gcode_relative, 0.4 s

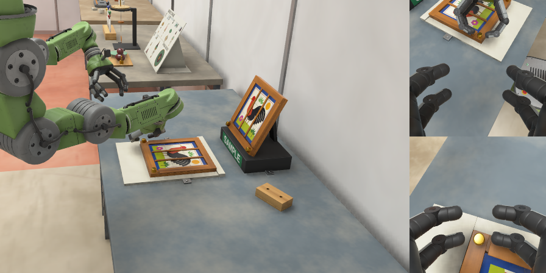R 531 180 845, -4 70 -71, 100 5 0, 32, tips 18 -24 131, 18 24 130, -18 24 131, -18 -24 131. L 493 337 946, 18 -68 -71, -97 -26 0, 70, tips 18 43 145, 18 -43 145, -18 -43 145, -18 42 146. Base. Camera -26 -1060 1510, 50 75 -44, 85 -53 7

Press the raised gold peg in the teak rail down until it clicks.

T1 G91 G1 X0.6 Y-0.2 Z-5.7
T2 G91 G1 X0.7 Y0.1 Z-0.4 A0.0 B0.0 C0.0 S69.5
